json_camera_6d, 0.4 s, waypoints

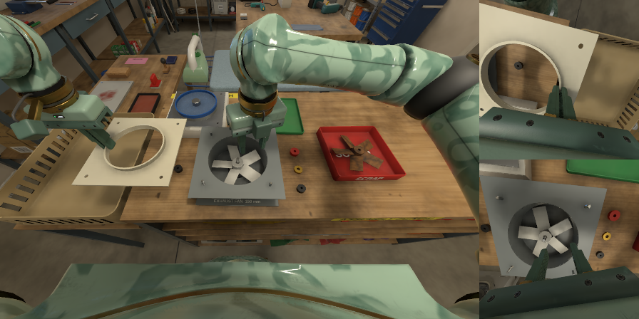R 32 -35 403, 0 55 84, 95 -25 17, 43. L -324 -39 389, 0 54 84, -100 -1 1, 3. Base. Camera 447, 0 -55 -84
{"right": {"position": [0.032, -0.035, 0.403], "rotation": [-0.299, -0.799, 0.521, 0.954, -0.250, 0.165], "gripper": 0.043}, "left": {"position": [-0.324, -0.039, 0.389], "rotation": [-0.016, 0.839, -0.544, -1.000, -0.013, 0.010], "gripper": 0.003}, "base": [0.000, 0.000, 0.000]}

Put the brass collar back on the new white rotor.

{"right": {"position": [0.146, -0.029, 0.415], "rotation": [-0.299, -0.797, 0.525, 0.954, -0.250, 0.163], "gripper": 0.043}, "left": {"position": [-0.323, -0.040, 0.389], "rotation": [-0.016, 0.839, -0.544, -1.000, -0.013, 0.010], "gripper": 0.000}, "base": [0.000, 0.000, 0.000]}
